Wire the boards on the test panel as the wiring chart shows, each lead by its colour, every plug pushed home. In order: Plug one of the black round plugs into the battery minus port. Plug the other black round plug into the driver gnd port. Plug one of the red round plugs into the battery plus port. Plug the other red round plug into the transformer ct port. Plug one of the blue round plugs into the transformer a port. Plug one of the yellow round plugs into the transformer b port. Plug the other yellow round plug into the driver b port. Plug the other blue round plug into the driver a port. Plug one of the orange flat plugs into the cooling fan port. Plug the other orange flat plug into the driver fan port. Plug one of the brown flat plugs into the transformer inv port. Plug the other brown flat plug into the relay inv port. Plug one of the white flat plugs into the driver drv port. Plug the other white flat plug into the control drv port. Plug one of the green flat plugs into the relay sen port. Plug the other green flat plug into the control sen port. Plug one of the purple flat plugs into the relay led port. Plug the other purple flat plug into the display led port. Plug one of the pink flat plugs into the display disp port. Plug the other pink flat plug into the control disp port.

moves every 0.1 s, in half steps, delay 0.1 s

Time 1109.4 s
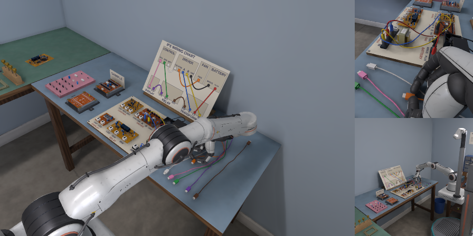C542 R543725431473588461425505566001t521548656i527575657m509564589r486561579l469559572e511642374

R499498498502500499500
hold
hold
Rt501506497i501495497
Rt500502499i500498499
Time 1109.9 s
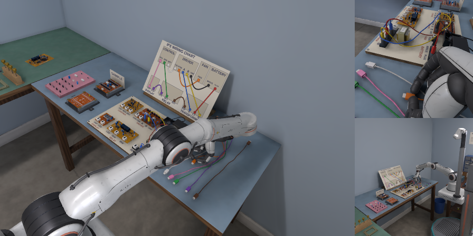C542 R543725431473588462425505566001t521548656i527575657m509564589r486561579l469559572e511642374

Rt500499500i500501500
Rt500498500
Rt500497500i500502500
Rt501496500i499507500m500500503r500499502l500499502
Rt502494500i498512500m500497506r500498506l501498505
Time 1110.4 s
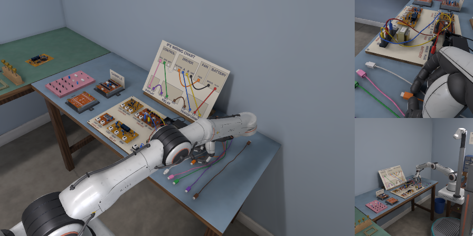C542 R543725431473588462425505566003t521546655i527576657m509564589r486561579l469559572e511642374

Rt502498499m500498506r500498505l502496506
Rt502501499m500498511r500498508l501498507
Rt501503499m500500509r500500505
Rm500500507r500501505l500500505
Rr500500503
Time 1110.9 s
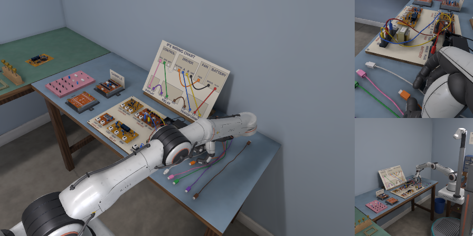C542 R543725431473588462425505566009t524544654i525589657m509561603r486559589l469556581e511642374

Ri500499499m500500502r500500503l501500503
Rr500499502
hold
R499488498502498499500r500499501
R500478497503494497500r500499501
R503472495503492497500
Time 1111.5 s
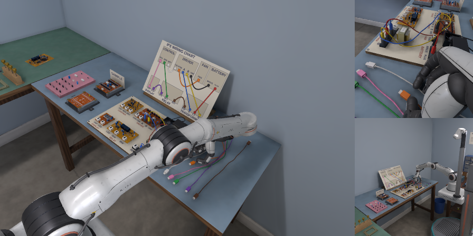C542 R543724431473589462425505565009t524545654i525588656m509561605r486558593l470556585e511642374

R509474492503494497500
R520476486502496499500
R526482484
R517492489
hold
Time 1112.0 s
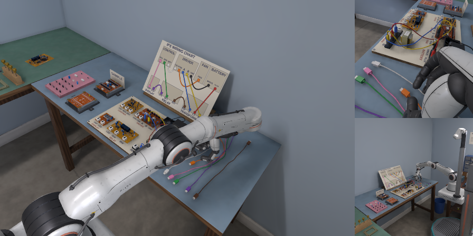C542 R549718428477590463422505562008t524545654i525588656m509561605r486557594l470556585e512643373

hold
hold
hold
R478512492504498505500
R460526489506498508500t501503499i501497499m500501499r500500499l500500499
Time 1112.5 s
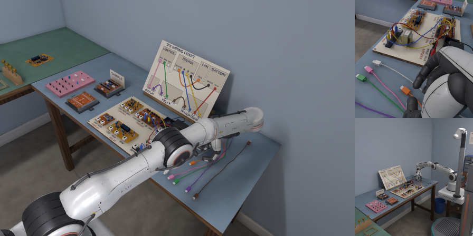C542 R548718428477590463421505562008t524545654i525588656m509561605r486557594l470556585e512643373

R466532489507498505500t500502500i500499500m500501501r499500500l500499500
R483530495505500503500t501504499i501496498m500500499r500500499l500500499
R493528498t500500501i500500501m499500501r500500501l500500501
R496524498t500499501
Ri499502501m500500501
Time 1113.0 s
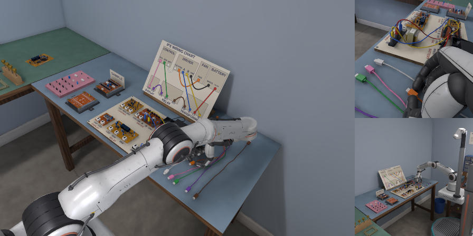C542 R542727427473590466421499561005t525548654i526586656m509562605r486557594l469555585e511638372

R499504498l501500500
hold
Rt499498501
Rt499501501i500498501
Rt499504501i500496501
hold
Rt499504500i501495500
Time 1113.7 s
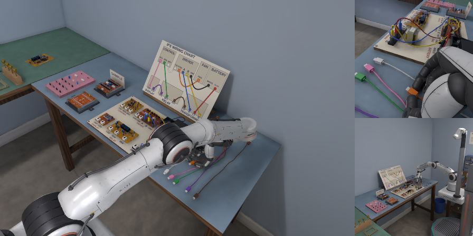C542 R542727427473590466421499561002t525549654i525584656m509561605r486557594l470555585e511638373

Rt499500499i500498499r500500499
Rt500505497i501494497m500500497r500500496l500500497
Rt500510495i501490494m500499495l501500496
Rt500511496i502489495r500500496
Rt501512496m500500495r500500496l501501496
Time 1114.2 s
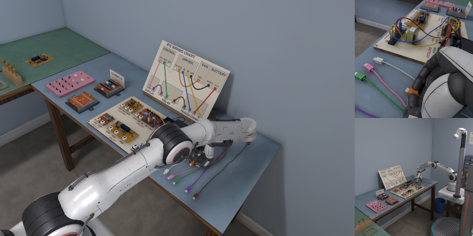C542 R542728427473590466421499561000t525551653i526581655m509561601r486557590l470556581e511638372

Rm500500495r500500496
Ri502489495r500501496l501501497
Rm500500496r500501496l500501497
Rm500500496r500501496l500501497
hold
